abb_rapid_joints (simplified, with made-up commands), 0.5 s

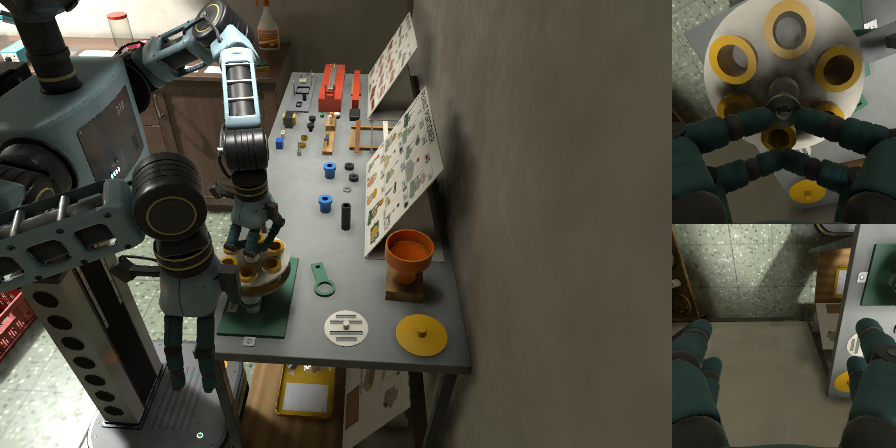R joints -15 107 30 106 -70 99 114, 404 -401 1147, 0 0 -100, 0 100 0, 112, tips 19 -66 131, 19 66 131, -19 66 131, -19 -66 131. L joints 120 -9 -116 81 -53 68 143, 400 -110 1028, -1 0 -100, 38 92 -1, 12, tips 19 14 108, 19 -15 109, -19 -6 108, -19 4 108. Torso joints 739. Base. Camera 588 -749 1631, -5 77 -64, 100 6 0
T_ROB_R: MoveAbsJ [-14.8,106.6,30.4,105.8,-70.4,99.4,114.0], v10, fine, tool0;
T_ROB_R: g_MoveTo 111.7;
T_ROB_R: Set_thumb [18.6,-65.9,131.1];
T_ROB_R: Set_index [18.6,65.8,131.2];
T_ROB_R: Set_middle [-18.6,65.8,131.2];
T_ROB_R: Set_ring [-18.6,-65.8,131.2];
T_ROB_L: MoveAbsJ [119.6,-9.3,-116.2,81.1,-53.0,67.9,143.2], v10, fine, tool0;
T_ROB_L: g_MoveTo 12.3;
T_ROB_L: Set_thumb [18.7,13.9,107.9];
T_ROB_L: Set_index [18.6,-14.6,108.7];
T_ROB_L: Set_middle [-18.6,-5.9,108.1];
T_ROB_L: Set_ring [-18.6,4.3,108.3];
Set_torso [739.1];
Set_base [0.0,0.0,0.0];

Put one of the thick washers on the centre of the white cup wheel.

T_ROB_R: Set_thumb [18.6,-65.8,131.2];
T_ROB_R: Set_index [18.6,65.7,131.2];
T_ROB_R: Set_middle [-18.6,65.7,131.2];
T_ROB_R: Set_ring [-18.6,-65.7,131.2];
T_ROB_L: MoveAbsJ [118.2,-9.6,-117.2,81.2,-53.5,66.6,143.3], v30, fine, tool0;
T_ROB_L: g_MoveTo 0.0;
T_ROB_L: Set_thumb [18.8,7.3,103.6];
T_ROB_L: Set_index [18.6,-2.1,99.2];
T_ROB_L: Set_middle [-18.6,5.0,99.8];
T_ROB_L: Set_ring [-18.6,-6.5,99.9];
